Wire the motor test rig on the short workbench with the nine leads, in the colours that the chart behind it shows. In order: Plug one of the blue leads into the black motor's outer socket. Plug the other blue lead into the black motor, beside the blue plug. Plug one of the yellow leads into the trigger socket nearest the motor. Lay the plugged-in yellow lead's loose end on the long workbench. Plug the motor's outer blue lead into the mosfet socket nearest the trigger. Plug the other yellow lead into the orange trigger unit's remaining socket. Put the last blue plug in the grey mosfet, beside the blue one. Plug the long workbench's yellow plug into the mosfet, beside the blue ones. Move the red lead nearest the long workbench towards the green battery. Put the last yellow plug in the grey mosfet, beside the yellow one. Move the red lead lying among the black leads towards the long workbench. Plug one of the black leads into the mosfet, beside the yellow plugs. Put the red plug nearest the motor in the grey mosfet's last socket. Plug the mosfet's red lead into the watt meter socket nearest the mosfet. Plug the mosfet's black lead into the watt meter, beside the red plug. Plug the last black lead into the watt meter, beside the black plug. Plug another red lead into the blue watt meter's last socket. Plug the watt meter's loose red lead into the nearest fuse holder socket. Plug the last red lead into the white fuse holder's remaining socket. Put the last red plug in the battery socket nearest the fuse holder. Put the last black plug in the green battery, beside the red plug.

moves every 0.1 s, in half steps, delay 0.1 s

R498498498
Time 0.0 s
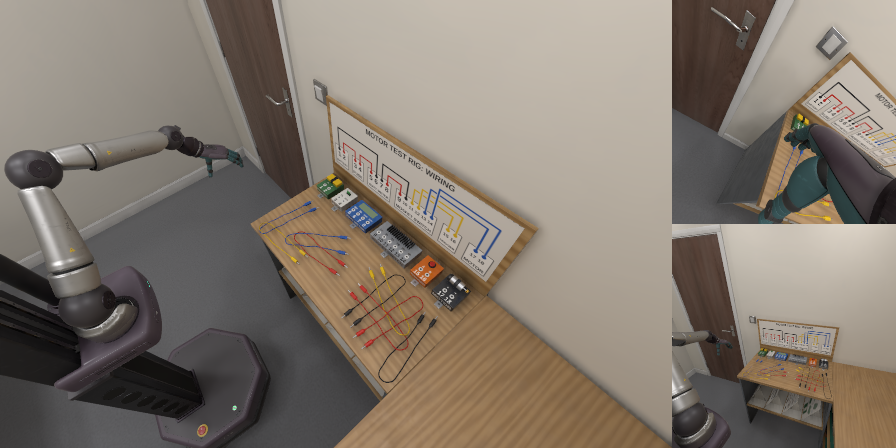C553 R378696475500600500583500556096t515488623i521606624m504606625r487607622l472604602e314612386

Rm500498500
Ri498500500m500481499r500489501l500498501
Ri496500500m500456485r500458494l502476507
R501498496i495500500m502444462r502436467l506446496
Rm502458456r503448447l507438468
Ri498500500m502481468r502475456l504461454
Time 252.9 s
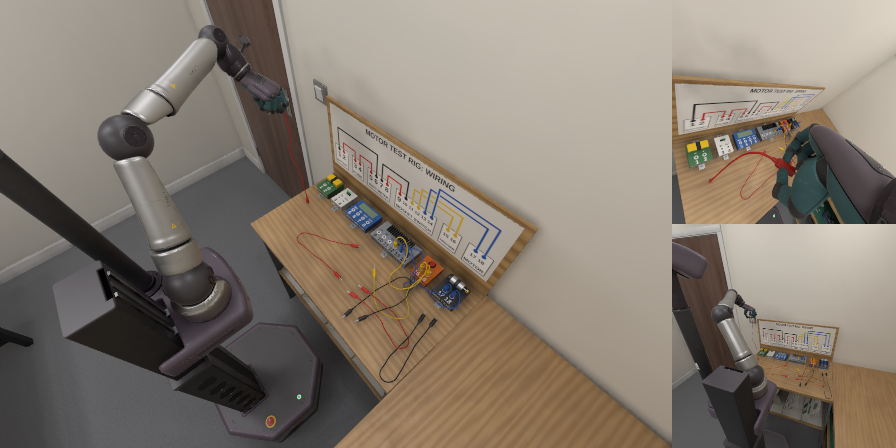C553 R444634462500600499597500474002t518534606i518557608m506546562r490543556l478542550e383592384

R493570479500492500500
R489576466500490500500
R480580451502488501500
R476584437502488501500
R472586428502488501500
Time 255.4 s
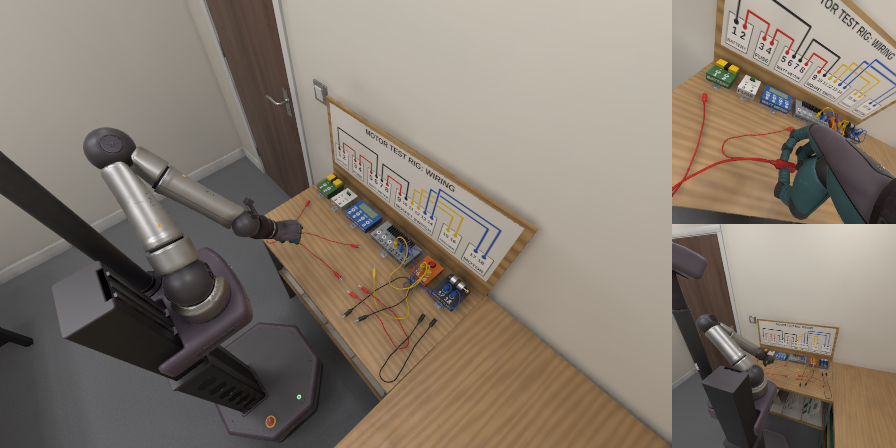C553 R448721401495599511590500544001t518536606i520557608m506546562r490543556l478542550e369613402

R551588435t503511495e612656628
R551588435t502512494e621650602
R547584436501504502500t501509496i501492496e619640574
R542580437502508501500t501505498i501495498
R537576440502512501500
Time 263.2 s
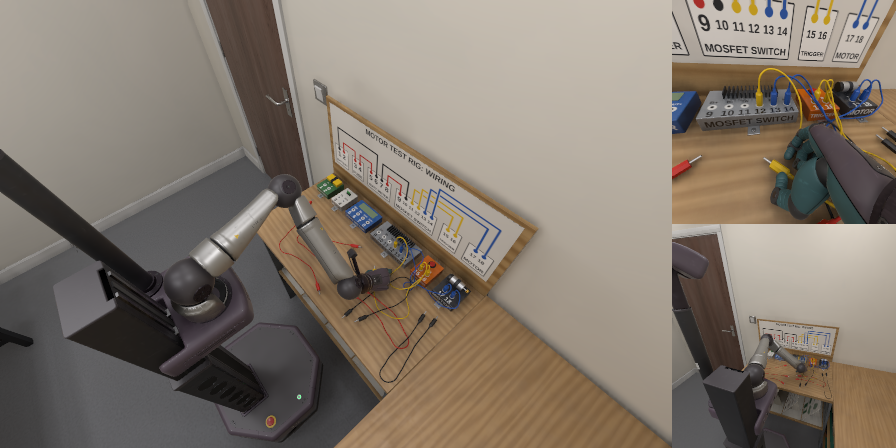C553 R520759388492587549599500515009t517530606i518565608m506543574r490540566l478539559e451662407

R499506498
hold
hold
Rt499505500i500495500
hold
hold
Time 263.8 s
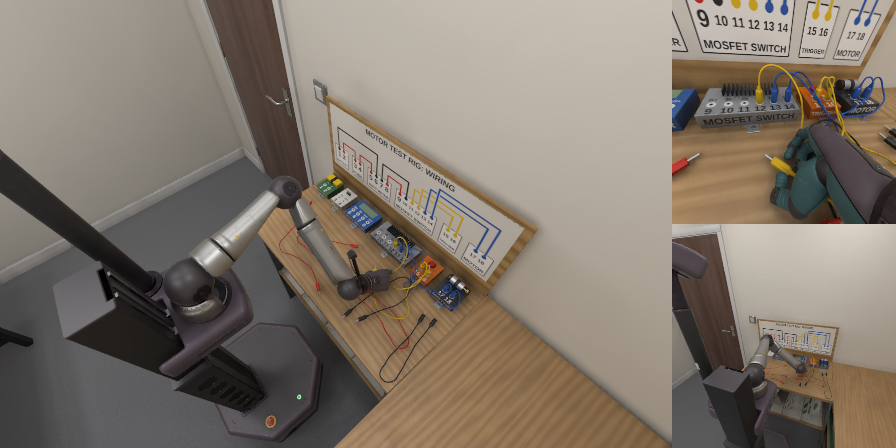C553 R520759388493587549599500515007t518531606i518563607m506543574r490540566l478539559e451662407

Ri501496500
Rt500497500i500500501
Rt500500499i501498499m500500499r500500499
Rt500503498i501496498m500500497r500500497l501500497
Rt500506497i501494497
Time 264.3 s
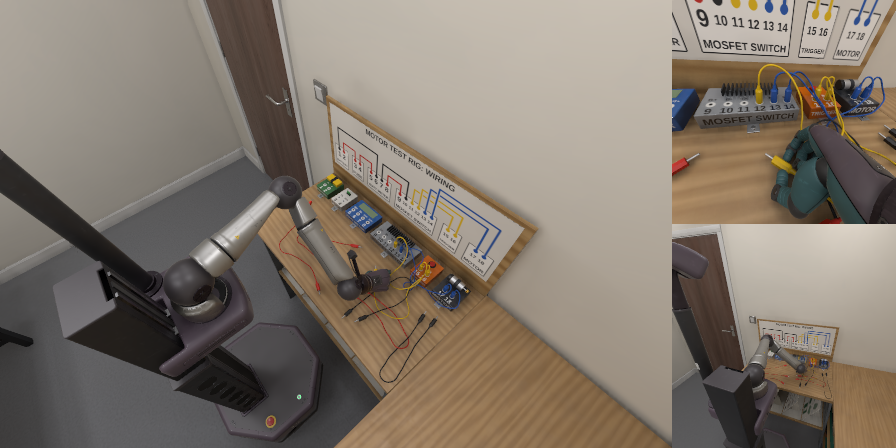C553 R520760388493587549599500515004t518532605i519560607m506543573r490540565l478539559e451663407

R498500499t500505498m500500497r500500497
R498492499t500506499i500494498m500500497r500500497l501501498
R498482499m500500497l501501498
R499468498t501505499m500500497r500500497l500500498
R499460498t501502500i501497499m500500497r500500497l500500498
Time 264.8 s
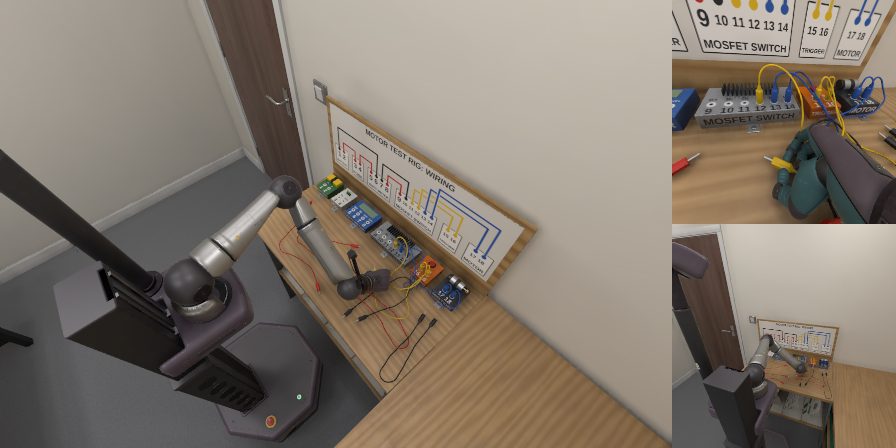C553 R520758388493587549599500515001t517535605i518558607m506544568r490540561l479540555e451661407

R499464498m500500497l500500498
Rr500501498l500501498
R501488498i500497499m500501499
Rr500502500
hold
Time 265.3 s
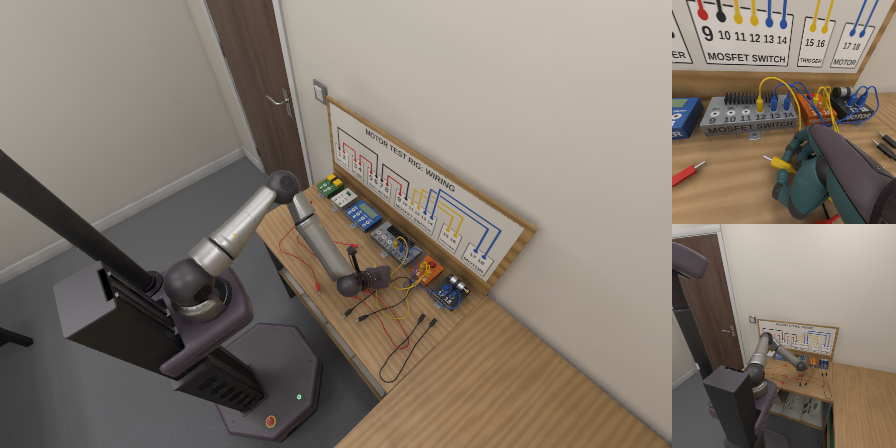C553 R520753388493587549599500515002t518534606i519558608m506544565r490541558l479541552e451657407

hold
hold
R486492498500494500500t501505498i501495498e495502505
R469484498500484500500i501494497m500500499r499501499e492502506
R445468497500466500500t501506497r499501498l500501499
R423454500500450500500m500500498
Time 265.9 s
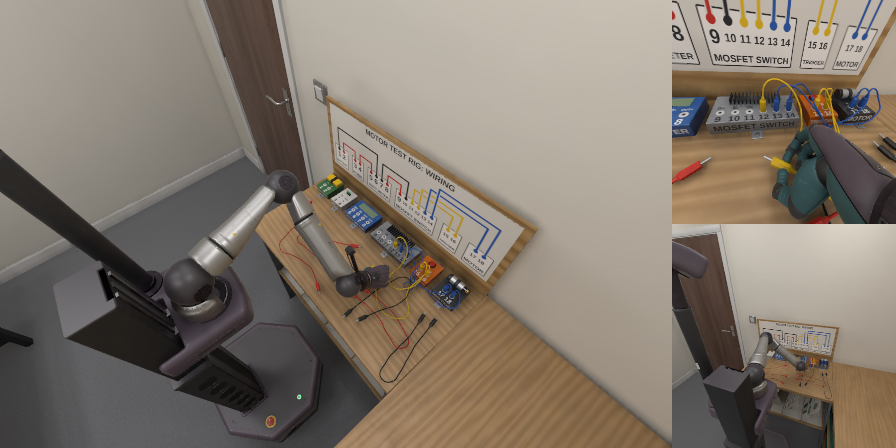C553 R516751388489587548597500522002t518534606i518558608m507545564r490543557l478541552e450657408

R410442502500434500500t501506497i501494497
R405436505502424501500t501507497i501493496e495488503
R412438509502416501500t501509497i502491496e498496501
R425440515501412502500t501510496i502490495e495502505
R444448522500410500500t501511495i502489494e504486495
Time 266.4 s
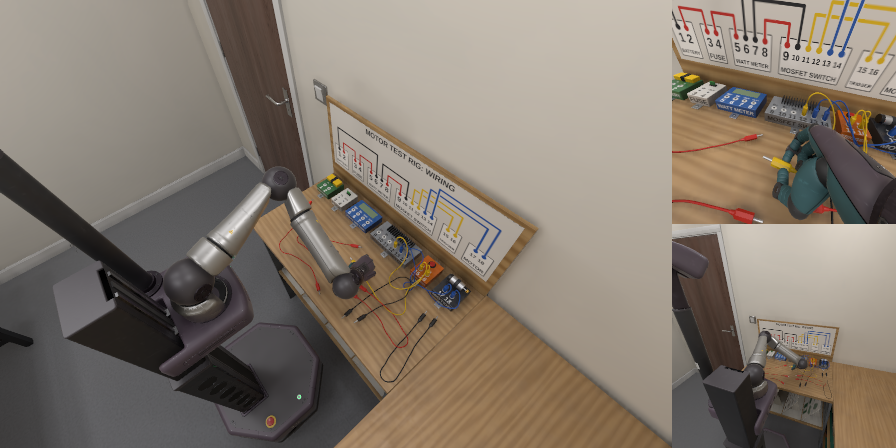C553 R498740389468587537575500567001t518535606i519558608m507545563r490543557l478542551e448655409

R462452527499412498500t502512494i502488493e511460484
R479460530495418488500e504446486
R492468529492424477500m500501500
R503474528489432464500
R511480528488438453500t502508496i502492495r500501499l500500499
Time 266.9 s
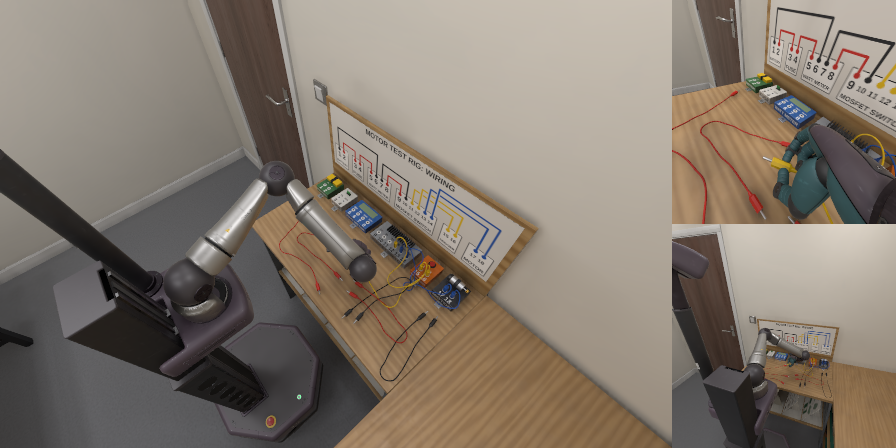C553 R494733394463592512528499596001t517535606i518558608m506545563r490543557l478542551e447647408

R519484530490448445500t502504498i501495497m500500499
R526488532492456440500
R534490534495470434500
R544494537496482431500e430506537
R554498538499492427500e430518537
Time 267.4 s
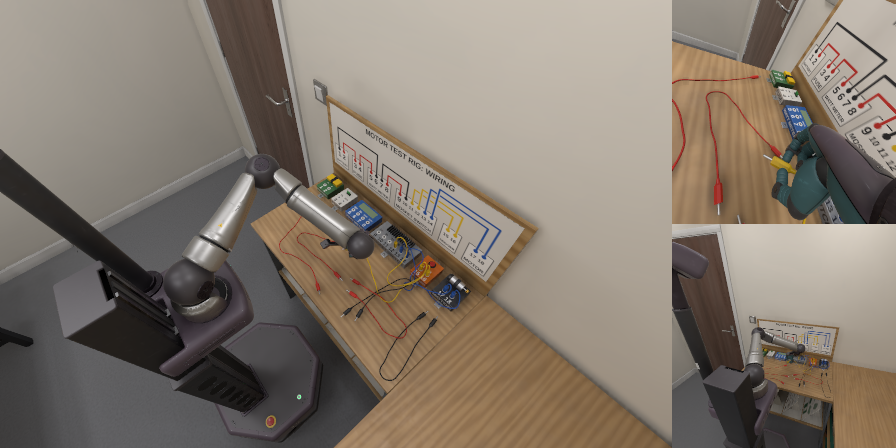C553 R501731400502600500499500600002t519534606i518558608m507545562r490544556l478542550e435647415

R564502540500498425500t500507497i501493496m500500501
R572508540500500423500t500508497i501492496
R578512540502502424500t501509496i502491495
R582516541502500424500t501510495i502490494e456566523
R585520538502500426500t501511495i502489494e468580518
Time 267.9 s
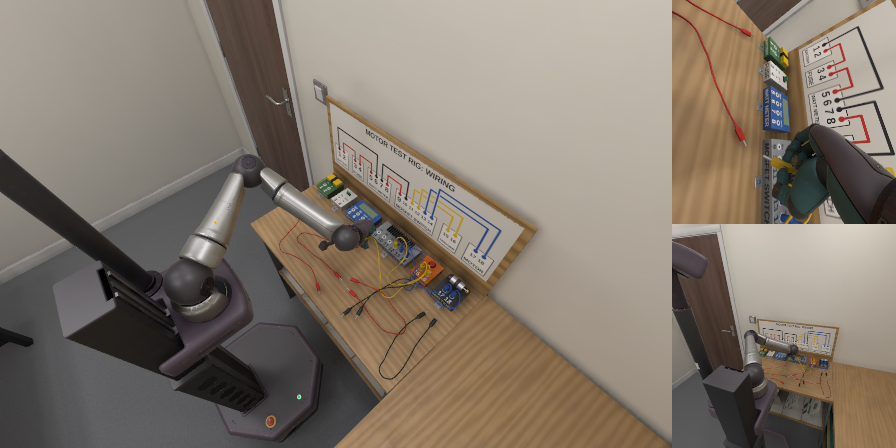C553 R517732409551586501498500600001t518535606i518557608m507545563r490544556l478542550e424654421

R584522535501500430500t501512495i502488493e475594516
R582524533501502436500
R575524529503502443500
R566522524503502451500
R550518516502500463500
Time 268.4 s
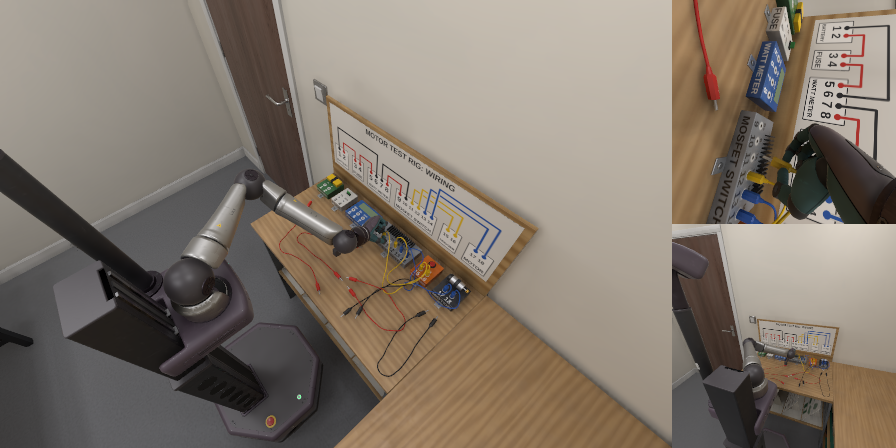C553 R534735416582557501498501600001t518535606i518557608m507545563r490544556l478542550e421671422

R533514509501500475500
R518508503500500485500
R510504501t501508497i501492495
R504500499501500496500t501504499i501494497m500500499
hold
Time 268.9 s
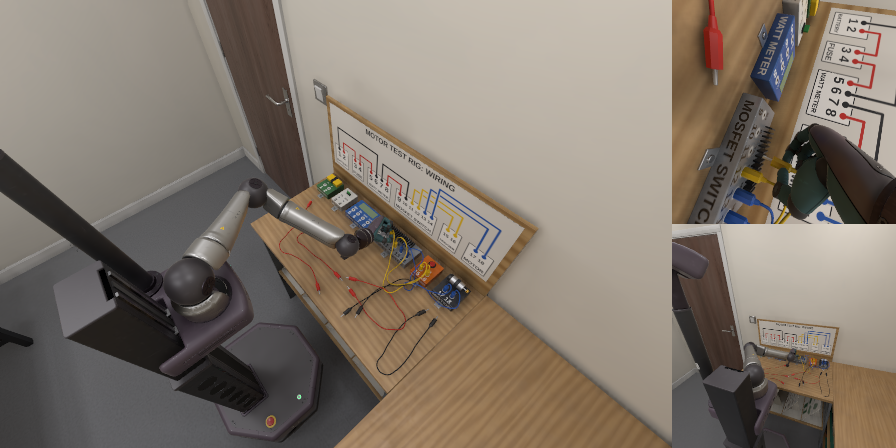C553 R539737418588547501498501600001t518535606i518558608m507545563r490544556l478542550e421677422

hold
hold
R498506499498500499500
R496512499494500498500
R496520501492500498500
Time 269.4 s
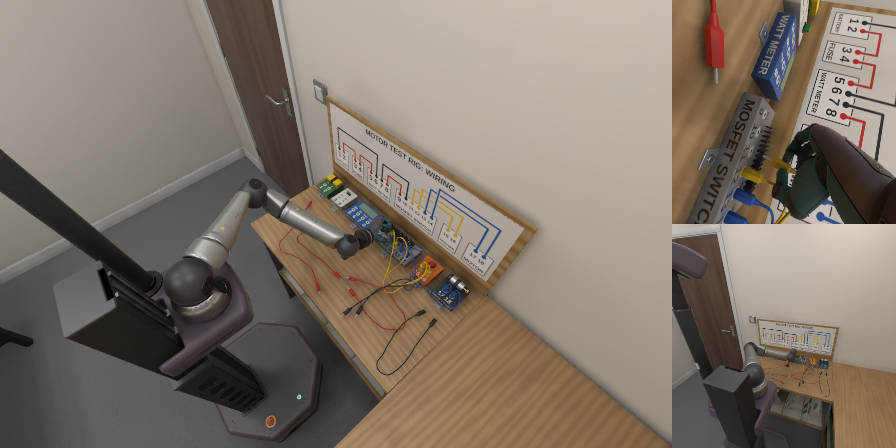C553 R539737418588547501498502600002t518534607i518558608m507545562r490544556l478542550e421678422

R496522501490500497500
R496522499
R498520499e492522498
R499520498e497522497
R499518498
